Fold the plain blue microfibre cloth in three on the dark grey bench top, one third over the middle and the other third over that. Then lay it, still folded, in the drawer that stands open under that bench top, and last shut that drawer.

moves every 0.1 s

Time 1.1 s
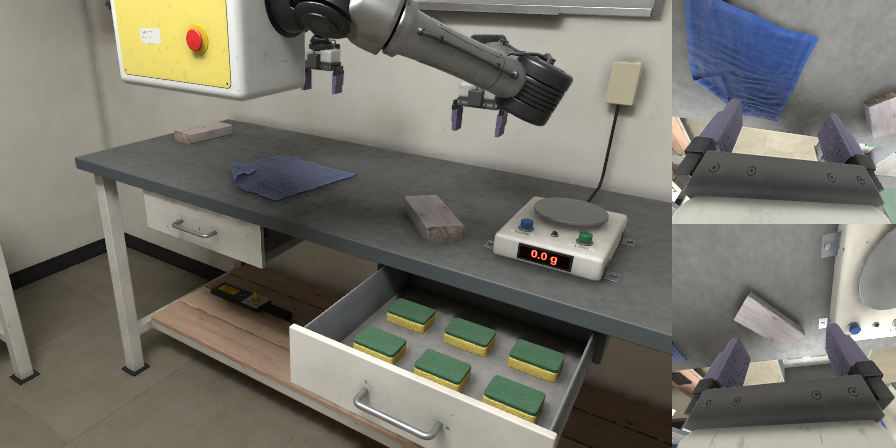C523 R587580575500600500584500445094e588540493 L493569647500600500584500446094e412530639

hold
B501500503
B504500511
B507500521
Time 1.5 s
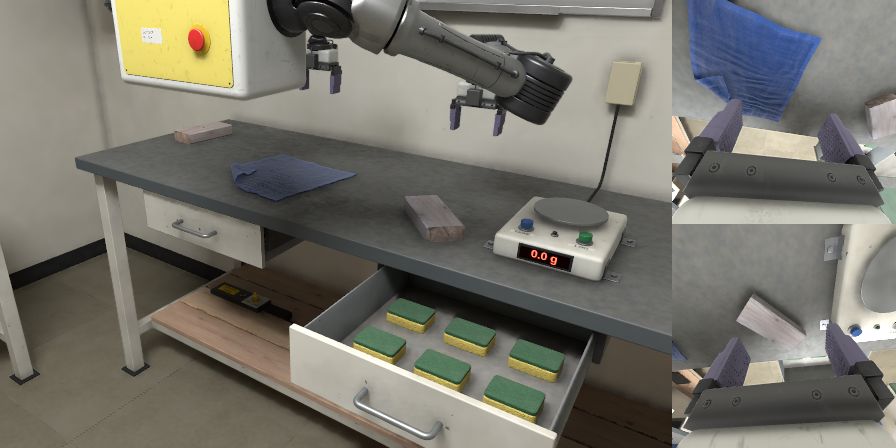C523 R587580578500600500585500447094e588540496 L491570649500600500585500447094e411530639

B511499532
B514499542
B517499551
B520497558
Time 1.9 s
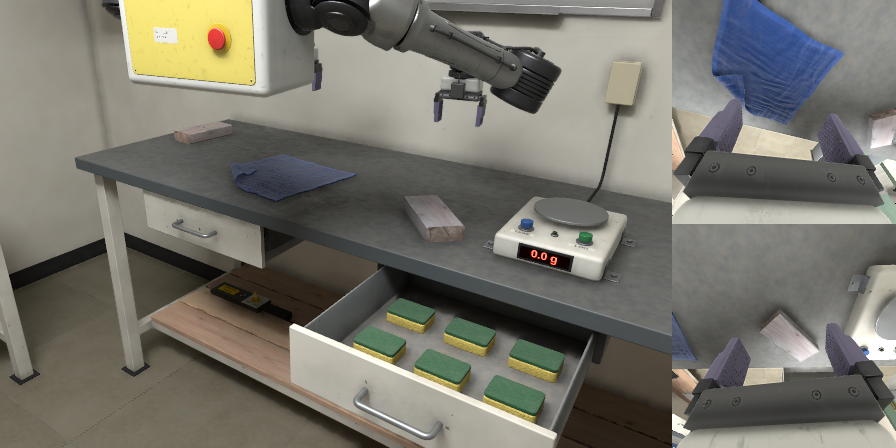C523 R579580602500600500591500460094e592540518 L475569659500600500591500460094e398530638

B523496565
B526495570
B527493575
B527491577
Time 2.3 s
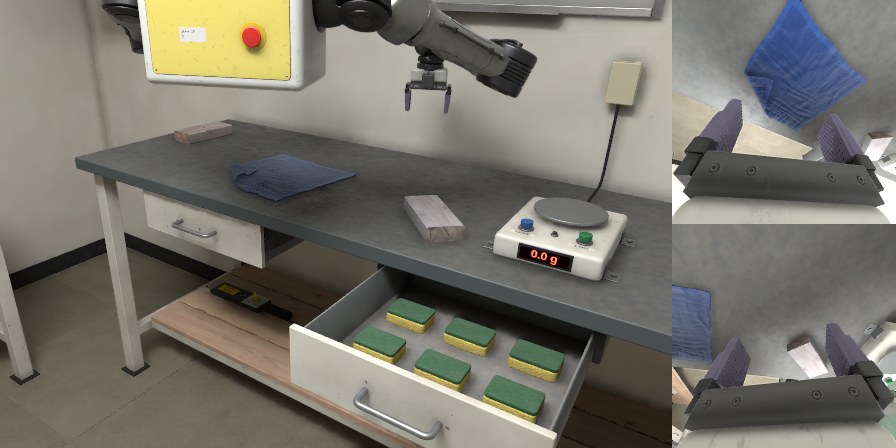C523 R566580634500600500597500478094e595540557 L453569670500600500597500478094e380530634

B527490578
B526488577
B524486575
B522486571
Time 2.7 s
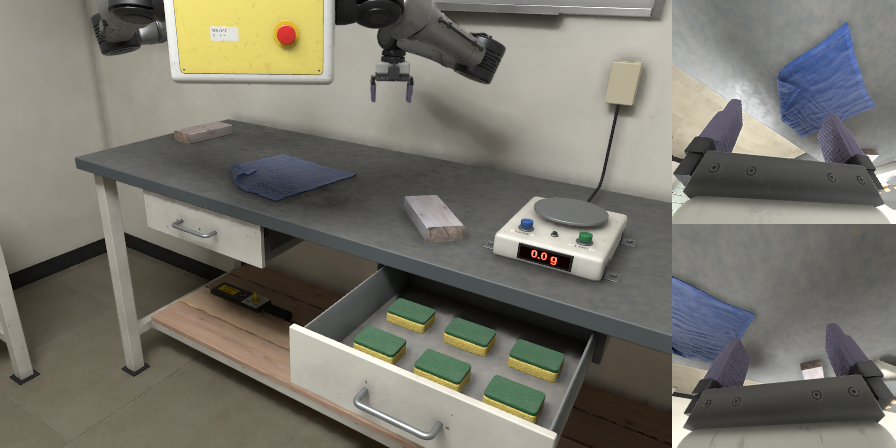C523 R542580670500600500600500504094e590540599 L423569675500600500600500504094e363530623

B520487567
B517487561
B514487554
B512489545
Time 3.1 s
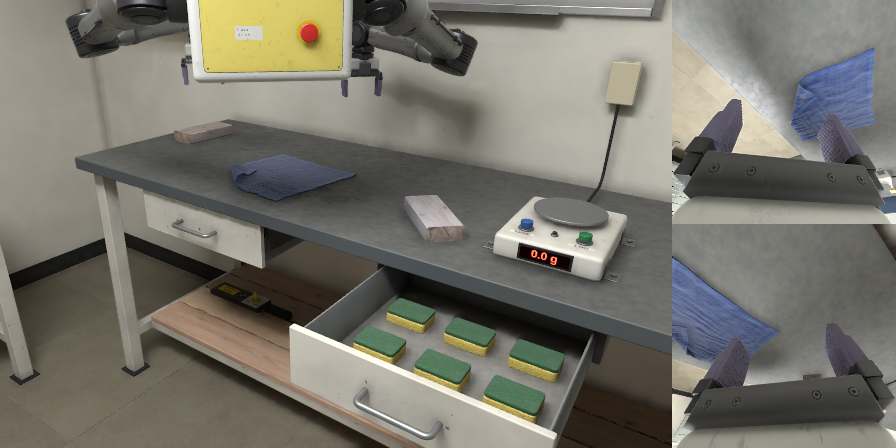C523 R521580689500600500598500522094e581540630 L403570672500600500598500522094e353530610

B509491535
B506494525
B503497515
hold
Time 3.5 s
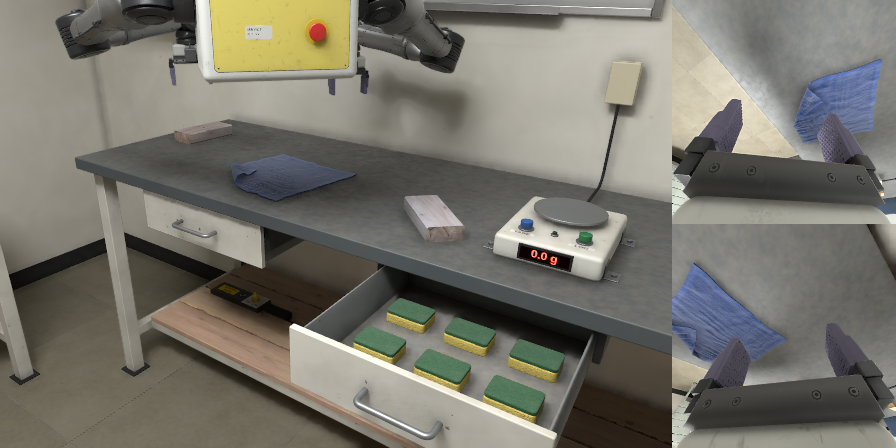C523 R513579695500600500596500528094e575540642 L396569671500600500596500528094e350530603

hold
hold
hold
hold
hold
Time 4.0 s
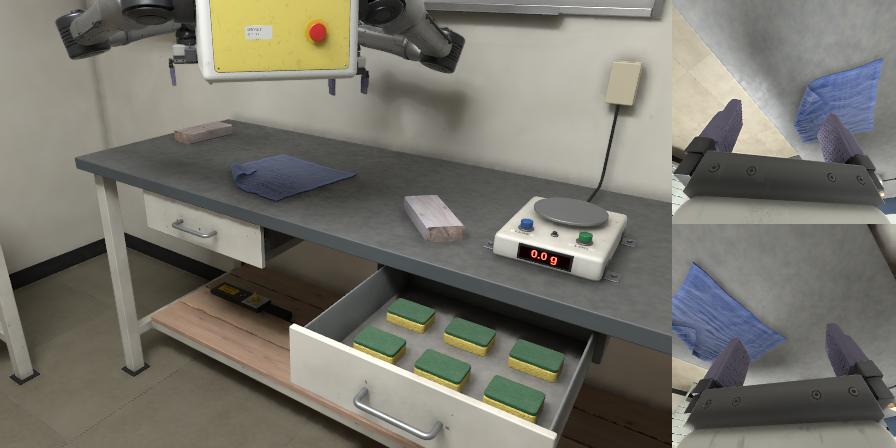C523 R513580695500600500596500528094e575540642 L397569670500600500596500528094e350530603

R500503500e500503500 L500503500e500503500
R500510500e500510500 L500510500e500510500
R500519500e500518500 L500519500e500518500
R500524499e500522500 L500524499e500523500
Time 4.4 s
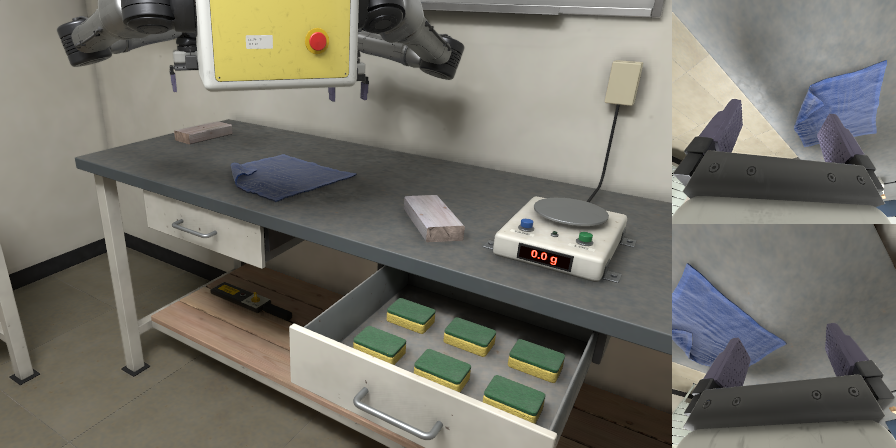C523 R513586695500600500596500528094e575545642 L397576671500600500596500528094e350534603

R500525500e500523499 L500525500e500524499
R500523500e500522499 L500523500e500522500
R500517500e500520500 L500517500e500519500
R500509500e500513501 L500509500e499513501
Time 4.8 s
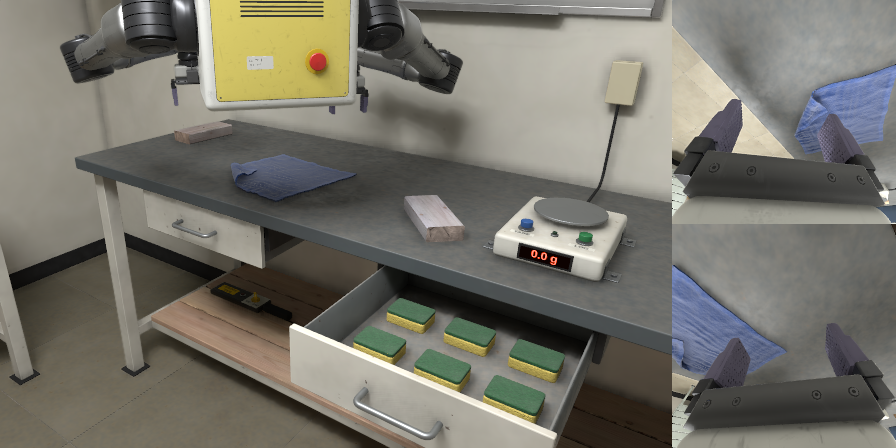C523 R513595695500600500596500528094e575555642 L397585670500600500596500528094e350544603

hold
hold
hold
hold
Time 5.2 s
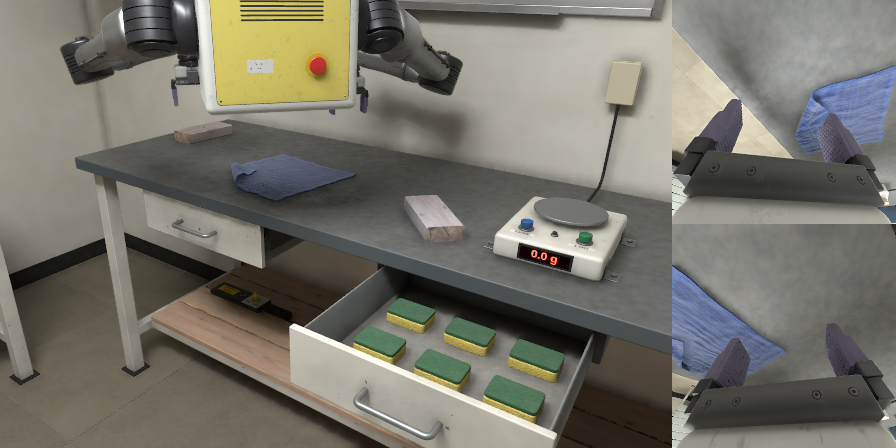C523 R513595695500600500596500528094e575556642 L397585670500600500596500528094e350545603

R498501500500498500485 L501501499500500500486
R489501501499488500500 L508501498
R479502501499476500470 L516502495500500500472
R473503502498470501500 L521504494
